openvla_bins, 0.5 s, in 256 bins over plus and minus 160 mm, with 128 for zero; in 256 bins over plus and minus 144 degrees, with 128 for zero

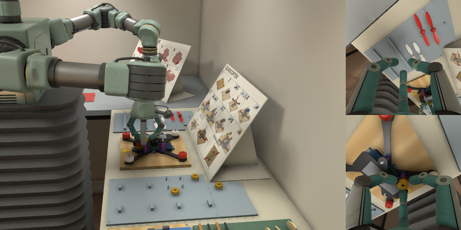R -93 86 1181, -2 93 37, -88 16 -45, 29, tips 0 -23 132, 19 11 132, -20 12 132. L -94 -105 1465, -1 93 37, 100 -1 7, 25, tips 0 21 147, 18 -10 147, -18 -10 146. Base. Camera 572, 2 -93 -37

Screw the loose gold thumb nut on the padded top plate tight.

128 128 128 129 76 108 53 128 128 128 128 128 128 128 128 128 128 128 128 128 128 128 46 128 128 128 128 128 128 128 128 128 128 128 128
